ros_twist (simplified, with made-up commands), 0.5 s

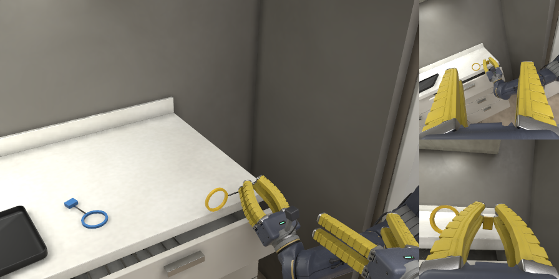R 616 -200 66, 56 -67 48, -75 -66 -5, 19. L 426 88 204, 42 -90 -7, -89 -40 -20, 110. Camera 582 704 696, 13 -86 -49, -99 -15 0

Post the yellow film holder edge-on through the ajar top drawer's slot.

right_twist: {linear: {x: 0.000, y: 0.001, z: -0.007}, angular: {x: -0.02, y: -0.02, z: 0.00}}
right_gripper: {position: 0.013}
left_twist: {linear: {x: 0.000, y: 0.000, z: 0.000}, angular: {x: 0.00, y: 0.00, z: 0.00}}
left_gripper: {position: 0.110}
